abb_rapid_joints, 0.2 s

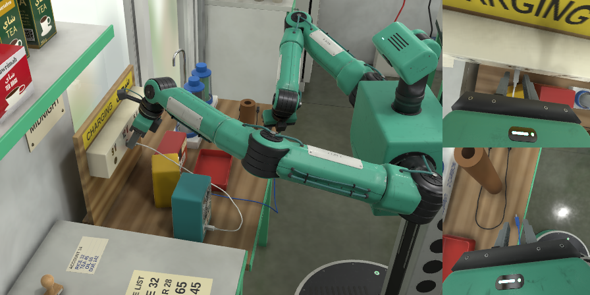R joints 116 60 -123 144 -101 102 -18, 366 -345 93, 9 -49 -87, -99 -16 -1, 29. L joints 105 -3 -99 43 -89 71 -145, 825 -66 245, 46 -9 -88, -22 -98 -1, 29. Torso joints 538. Base. Camera 586 1211 1148, -2 -81 -59, -100 2 1
T_ROB_R: MoveAbsJ [115.7,60.3,-123.4,144.5,-101.4,101.8,-18.2], vmax, fine, tool0;
T_ROB_R: g_MoveTo 29.3;
T_ROB_L: MoveAbsJ [105.1,-3.3,-99.1,43.3,-88.8,71.3,-144.8], vmax, fine, tool0;
T_ROB_L: g_MoveTo 29.3;
Set_torso [538.1];
Set_base [0.0,0.0,0.0];

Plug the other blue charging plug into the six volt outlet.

T_ROB_R: MoveAbsJ [114.2,60.3,-124.2,144.3,-103.3,101.1,-17.8], vmax, fine, tool0;
T_ROB_L: MoveAbsJ [105.1,-3.3,-99.1,43.3,-88.7,71.3,-144.8], vmax, fine, tool0;
Set_base [0.1,0.0,0.0];
